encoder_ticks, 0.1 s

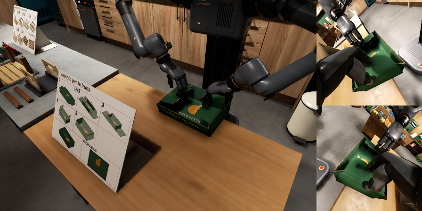R joints 97 61 -118 109 -46 22 125, 439 -24 97, -1 -2 -100, 12 99 -2, 40, tips 17 18 123, 26 73 124, 6 76 124, -15 76 121. L joints 43 77 -58 102 -64 58 108, 457 179 98, 0 3 -100, 1 100 3, 41, tips 17 -17 123, 26 -74 124, 6 -76 125, -15 -76 121. Torso joints 627. Base. Camera 1073 359 642, -59 -47 -66, -57 82 -7
3147,2741,703,3291,1525,2296,3474,40,17,18,123,26,73,124,6,76,124,-15,76,121,2532,2926,1389,3203,1318,2712,3278,41,17,-17,123,26,-74,124,6,-76,125,-15,-76,121,627,0,0,2048

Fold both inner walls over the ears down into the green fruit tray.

3114,2832,744,3336,1545,2318,3412,44,17,18,123,27,80,125,6,77,124,-15,77,121,2492,2973,1431,3207,1403,2726,3208,44,17,-18,123,26,-78,125,6,-76,125,-16,-76,121,626,0,0,2048
